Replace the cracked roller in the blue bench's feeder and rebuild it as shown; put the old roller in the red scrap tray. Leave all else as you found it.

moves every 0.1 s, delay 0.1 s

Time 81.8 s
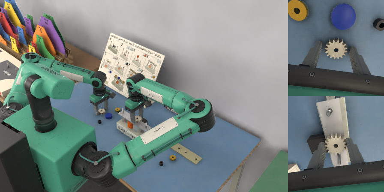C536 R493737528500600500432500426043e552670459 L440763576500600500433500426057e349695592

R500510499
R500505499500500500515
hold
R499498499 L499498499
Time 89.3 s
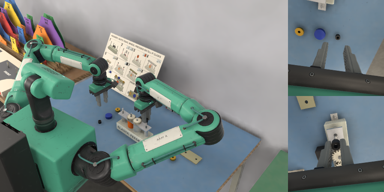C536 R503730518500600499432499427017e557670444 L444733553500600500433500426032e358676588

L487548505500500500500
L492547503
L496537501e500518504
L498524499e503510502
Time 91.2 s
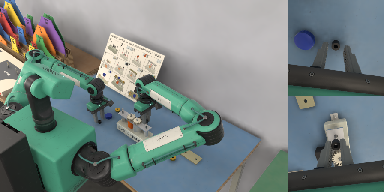C536 R504732518500600499432500426017e557671443 L440761554500600500433500426032e356691592

hold
hold
hold
R499506500 L500500500500500500480
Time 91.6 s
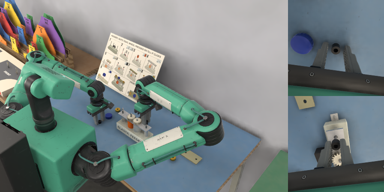C536 R504733518500600499432500426017e557671444 L440764554500600500433500426032e357693592

R500513500
R500516499
R500514499 L499499499
R499509499
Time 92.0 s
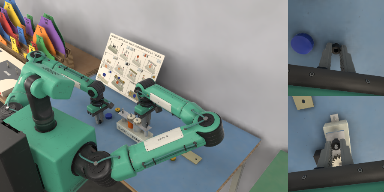C536 R504738518500600499432499426017e558674445 L440764554500600500433500426017e357693592

R499503500500500500515 L499498499500500500495
L499490500
L500479500
L500465499e497481497
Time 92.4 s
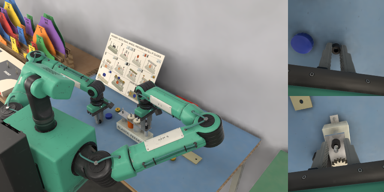C536 R504740518500600499432499426032e558675445 L440761554500600500433499426017e356691592

R499497499 L501454498e498475495
R499488499 L504447498e501473494
R500479499 L509446497e506474494
R503473498 L517449495e516474493
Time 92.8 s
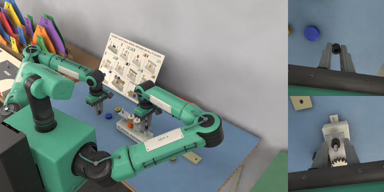C536 R504739518500600499432499426032e558674445 L441745554500600500433500426017e355683590

R508473495500500500532 L526456492
R524480490e503499477 L537472489
R541489485e507507466 L546487487
R551496481e508514461 L550497486
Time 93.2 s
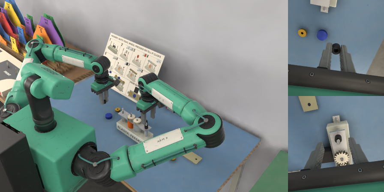C536 R508728516500600499432500426062e558671439 L451727551499600499433499426017e366673587

R554500479e507518461 L548501486
R553507480e506521464 L534507490
R549516481500501499500e504520469 L519510495
R541529485 L507508499
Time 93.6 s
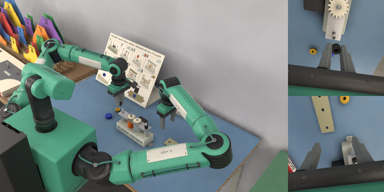C536 R534730508499600500432499426064e562681419 L472728546499600500433499426017e387672583

R533540488
R523548492
R513550495
R505540497e502511500
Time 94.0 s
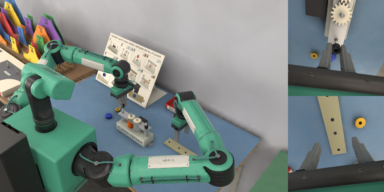C536 R547748504499600499432499427064e563690413 L473729546500600500433499426017e388673583

R501528499
R499513500
hold
hold
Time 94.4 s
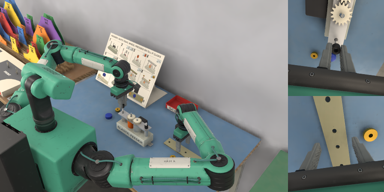C536 R548759503500600499432499427064e564692413 L473729546500600500433499426017e388673583

hold
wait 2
R498498500 L498499499
R498498501
L498499500
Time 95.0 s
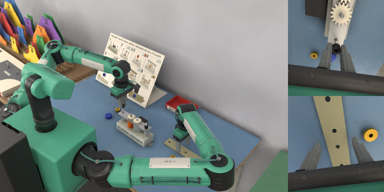C536 R548758503500600500432500427064e564692413 L473729546499600500433499426017e388673583

hold
hold
R498508499 L498502499
R498516499500499500500 L498505499
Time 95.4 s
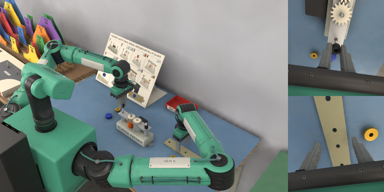C536 R548759503500600500432500427064e564692413 L473730546500600500433499426017e388673583

R499518499 L499506500
R499513500 L499505500
R499506500
R498501500 L498500499
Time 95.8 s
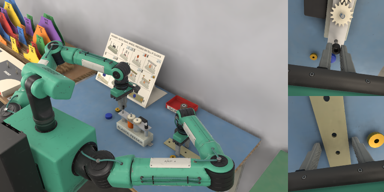C536 R548765503500600499432499426064e564694414 L473732546499600500433499426017e388674584

hold
hold
R499499500500500500480 L499506500
L498513500
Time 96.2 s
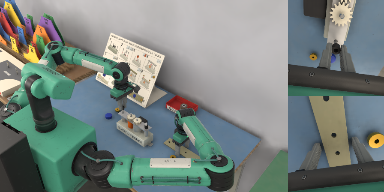C536 R548765503500600499432499426062e564694414 L473732546500600500433499426017e388674584

L498516500
L499514500
L499511500
R499498499500500500494 L499504500500500500515
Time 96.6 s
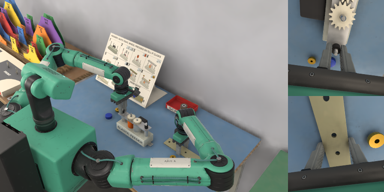C536 R548765503500600499432499426049e564694414 L473739546499600500433499426017e388678585

R499490499
R499479500
R498465500 L498498499
R497454500e498486498 L498497499
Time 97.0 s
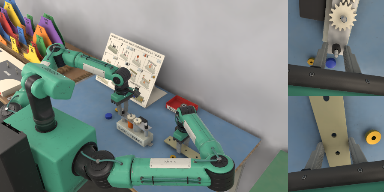C536 R548760503499600499432499426049e564693414 L473739546499600499433499426032e388678585

R495447501e497481502 L498491500
R491446504e497479506 L498483500
R485448507 L498475501
R478453510 L498472504500500500514e495486497
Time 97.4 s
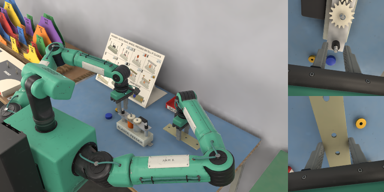C536 R545739504500600500432499426049e563686413 L473735546499600500433499426032e388677584

R468468515 L494478516
R459483520 L490486529
R453493524 L486494542
R450497525e495483539 L484500547
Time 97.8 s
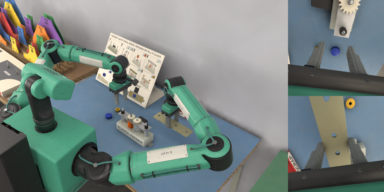C536 R532727511500600499432499426049e561678423 L470726555499600499433499426046e383673584

R450499524e492482541 L485508547
R450499523e491485542 L486516542
R451499523e489487544 L489529533
R451499524e486487545 L492541523
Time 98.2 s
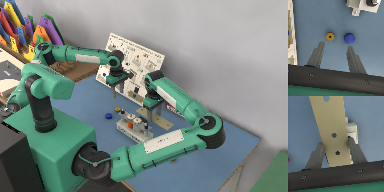C536 R511727521500600499432499426049e558671440 L464731574500600499433499426046e373678588

R452500523e483488545 L495546513
R456502521e483491542 L496544507
R468506515e488497531 L498534502
R481509508e494502519 L499523499
